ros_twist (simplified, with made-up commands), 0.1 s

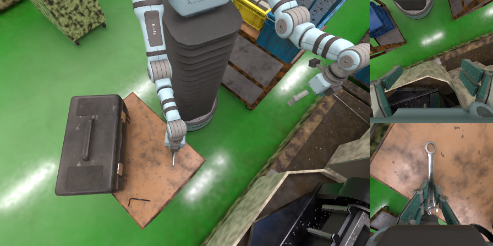R 485 -312 794, 5 -12 -99, -44 -90 9, 13. L 553 212 1037, 0 0 -100, 0 100 0, 120. Camera 683 -351 1670, -32 15 -94, 39 92 1

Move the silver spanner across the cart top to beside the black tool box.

right_twist: {linear: {x: -0.004, y: 0.001, z: 0.013}, angular: {x: 0.00, y: 0.00, z: 0.00}}
right_gripper: {position: 0.000}
left_twist: {linear: {x: 0.000, y: 0.000, z: 0.000}, angular: {x: 0.00, y: 0.00, z: 0.00}}
left_gripper: {position: 0.120}
